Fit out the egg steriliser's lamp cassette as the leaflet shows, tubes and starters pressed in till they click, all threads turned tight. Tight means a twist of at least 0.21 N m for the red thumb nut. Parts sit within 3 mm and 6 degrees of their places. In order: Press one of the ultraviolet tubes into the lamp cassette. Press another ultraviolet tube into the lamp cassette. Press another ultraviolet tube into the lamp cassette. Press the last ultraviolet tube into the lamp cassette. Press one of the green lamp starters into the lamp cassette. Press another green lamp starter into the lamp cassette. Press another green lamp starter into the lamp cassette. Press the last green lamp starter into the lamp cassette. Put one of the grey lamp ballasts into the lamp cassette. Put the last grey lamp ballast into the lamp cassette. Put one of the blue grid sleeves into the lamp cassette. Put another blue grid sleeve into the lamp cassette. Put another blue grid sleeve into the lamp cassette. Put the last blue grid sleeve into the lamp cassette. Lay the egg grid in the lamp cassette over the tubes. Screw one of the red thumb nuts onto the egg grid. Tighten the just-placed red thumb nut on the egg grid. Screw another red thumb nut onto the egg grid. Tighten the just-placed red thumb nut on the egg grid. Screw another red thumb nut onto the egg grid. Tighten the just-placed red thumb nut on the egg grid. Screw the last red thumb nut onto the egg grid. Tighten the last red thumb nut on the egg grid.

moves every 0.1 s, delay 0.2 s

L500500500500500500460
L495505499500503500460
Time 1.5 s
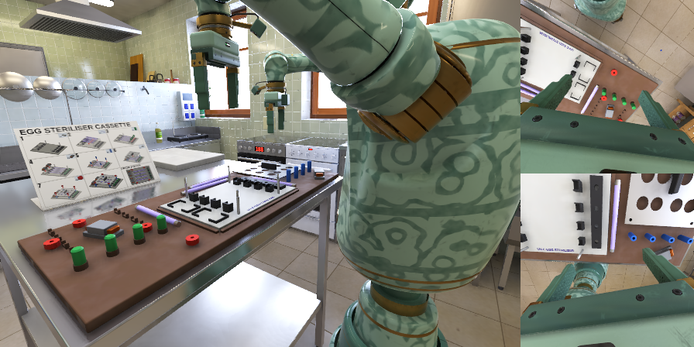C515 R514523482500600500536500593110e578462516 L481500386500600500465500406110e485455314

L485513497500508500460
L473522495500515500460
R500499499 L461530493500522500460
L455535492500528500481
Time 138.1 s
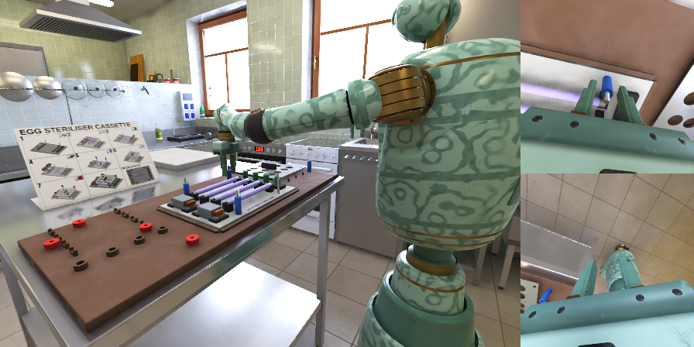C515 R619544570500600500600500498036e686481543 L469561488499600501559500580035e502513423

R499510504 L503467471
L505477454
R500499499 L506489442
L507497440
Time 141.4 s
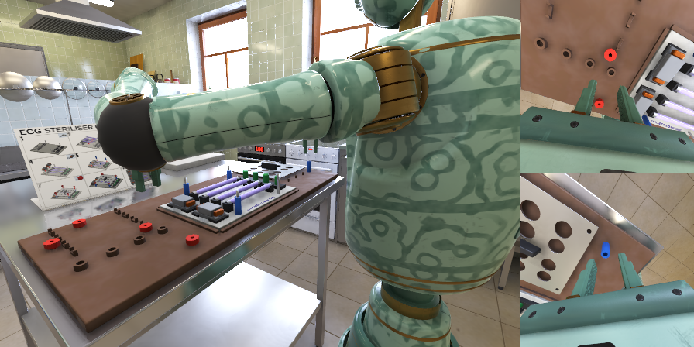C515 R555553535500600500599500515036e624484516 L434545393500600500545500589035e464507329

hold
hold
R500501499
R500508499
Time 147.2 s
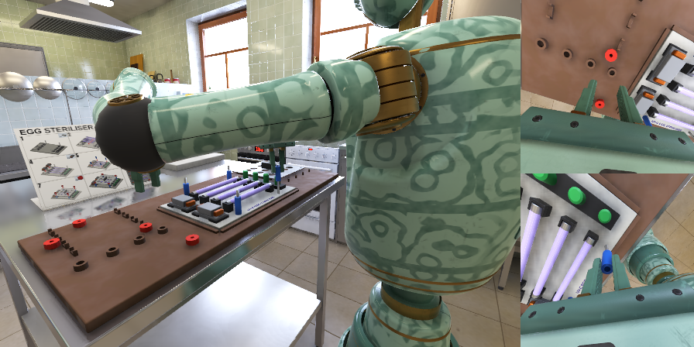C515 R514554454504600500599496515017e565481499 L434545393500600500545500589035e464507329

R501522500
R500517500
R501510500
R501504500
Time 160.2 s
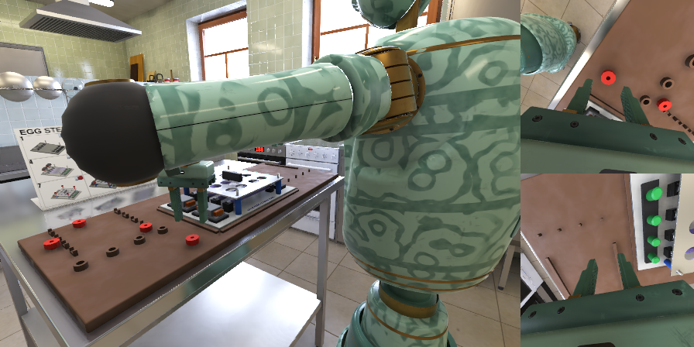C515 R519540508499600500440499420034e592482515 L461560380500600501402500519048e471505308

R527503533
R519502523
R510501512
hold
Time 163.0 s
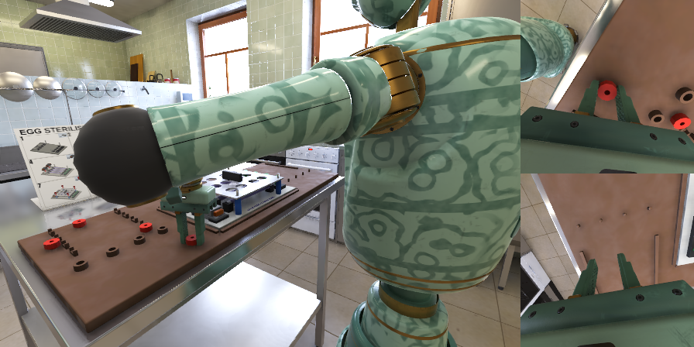C515 R535542529500600501440500420034e607484518 L461574380499600499403499522029e471510310

L506467507500470500500
L511464513500459500500
L515467519500453500500
L518473523500450500500
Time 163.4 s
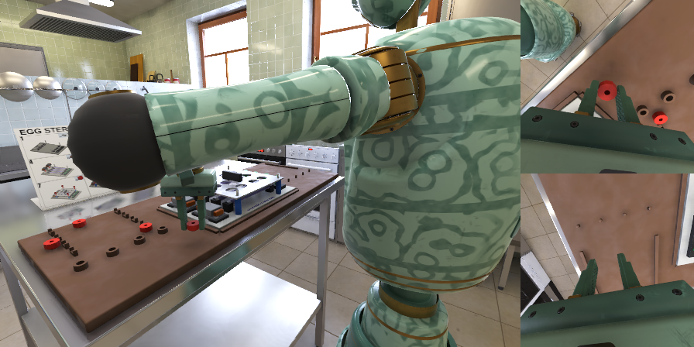C515 R535542528500600501440500420034e607484518 L462563382499600500400499491029e470507310

L521480526500449499500
L523485528501448499500
L524489530501448500500
L525491531500449500500
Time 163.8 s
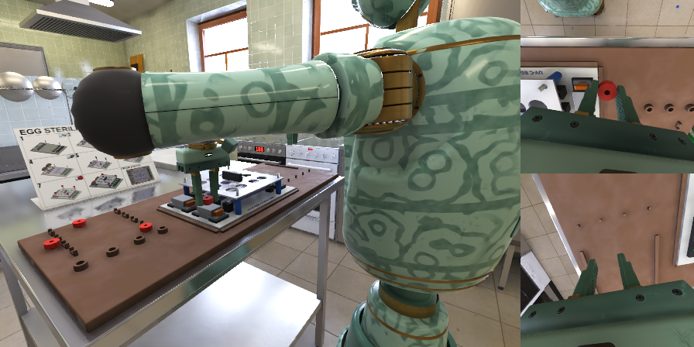C515 R535542529500600501440500420034e607484518 L469553392500600499431499428029e466501320

L525494532500450500500
L525496532501453500500
L522498527501462500500
R500499499 L517499521501473499500
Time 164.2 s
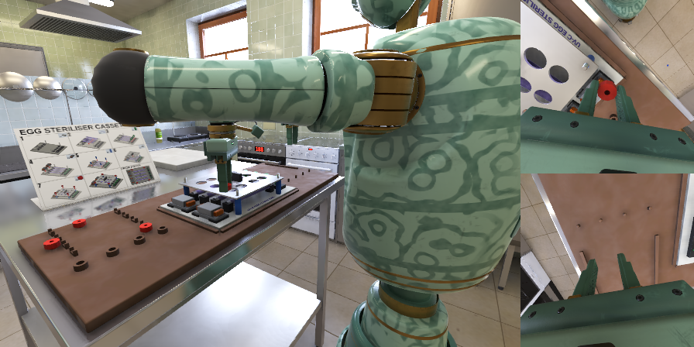C515 R535542529500600501440500420034e607484518 L480550408499600499503499400029e462492339

L509500511501486499500
L503500504
hold
hold
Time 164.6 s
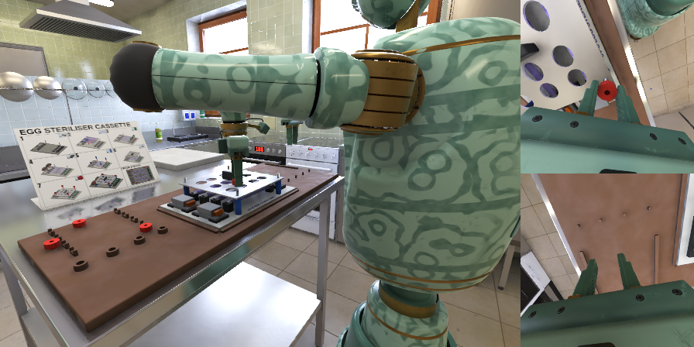C515 R534542529500600500440500420034e607484518 L484550414500600500528500404029e462489346

L500505499
L499510500
L499511500
L500510500
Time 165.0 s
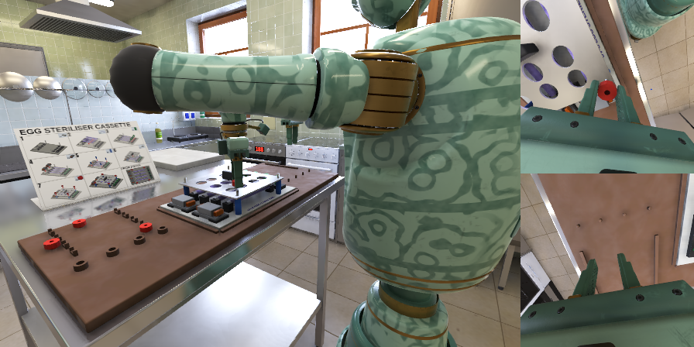C515 R534542529500600500440500420034e607484518 L484551414500600500528500404029e462490346

L500509499
L500508499
hold
L500501499
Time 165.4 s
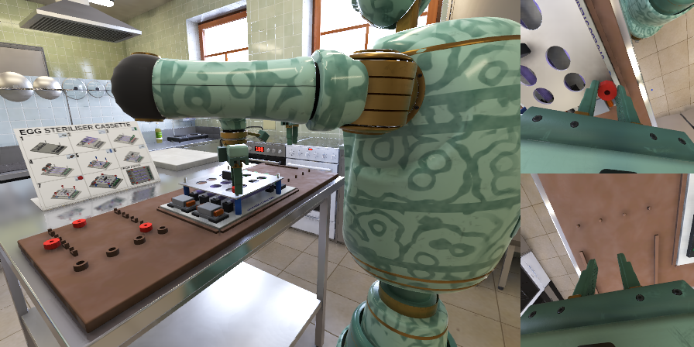C515 R534542529500600500440500420034e607484518 L484556414501600501527500404029e462493346

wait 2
L500501499500523501500
L500501499500547501500
L500501499500560501500
L500501499500560501500e500518499
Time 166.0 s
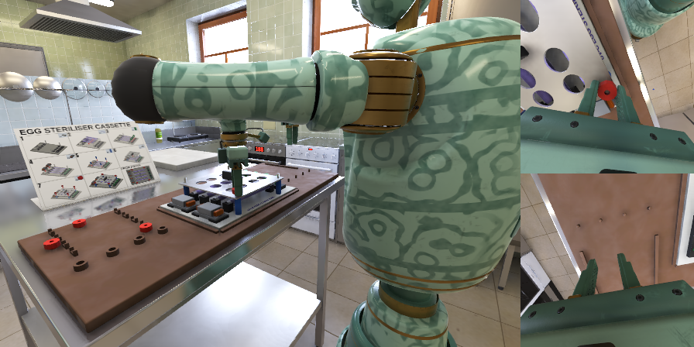C515 R535542529500600500440500420034e607484518 L484556414500600500517500401029e462494346

L500501499500561501500
L500501499500561500500
L500501499500560500500
L500501499500560501500e502517500
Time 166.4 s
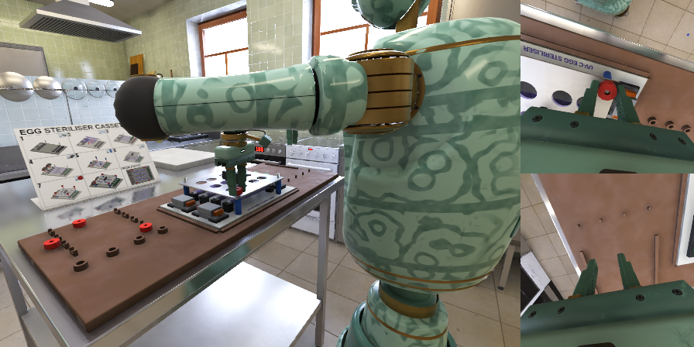C515 R534542529500600500440500420034e607484518 L484556414500600500437500422029e462500346

L500501499500561500500
L500501499500561500500
L500501499500561500500
L500501499500561500500e503519500
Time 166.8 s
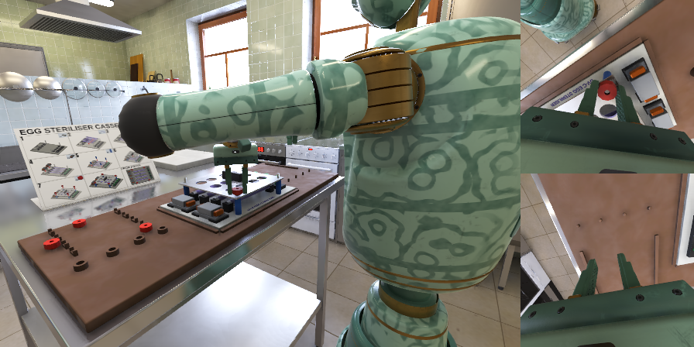C515 R534542529500600500440500420034e607484518 L484556414500600500400500497029e462506345

L500501499500560500500
L500501499500561500500
L500501499500561500500e505519501
L500501499500561500500
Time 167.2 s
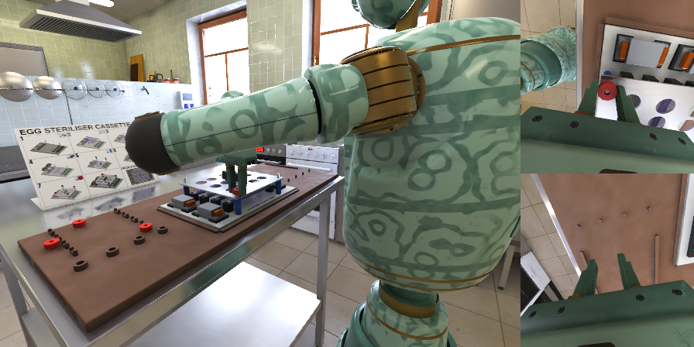C515 R534542529500600500440500420034e607484518 L484556414499600500432500574029e463513346

L500501499500561500500
L499501499500561500500e506520503
L499501499500560500500e505516502
L499501499500561500500e503507501
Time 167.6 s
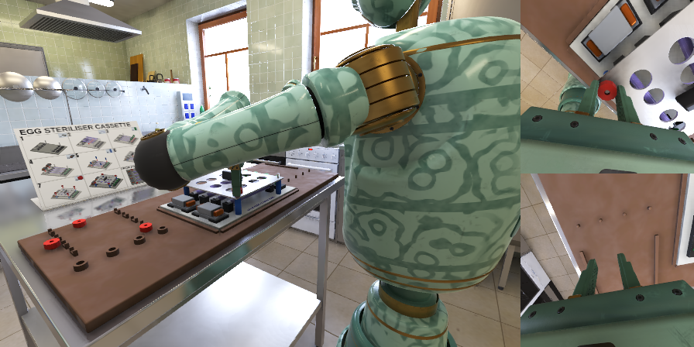C515 R535542529500600500439500420034e607484518 L484556414499600500512500599029e465520347

L499501499500561500500
L499501499500561500500e501503500
L499501499500560500500e500501500
L499501499500560501500e499498500
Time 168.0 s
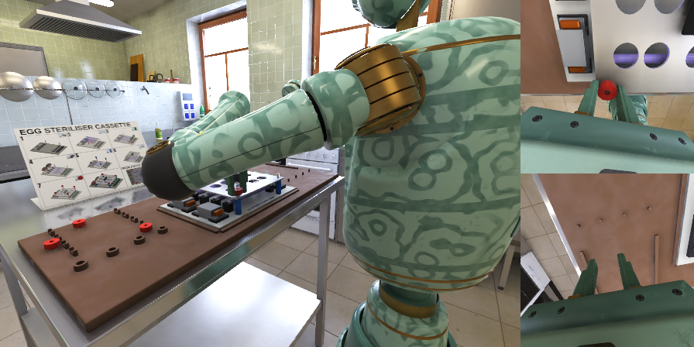C515 R535542529500600500440500420034e607484518 L484557414499600500583501556029e467524348

L499501499500561501500e500499500
L499501499500561500500
L499501500500561500500
L500501500500557501500
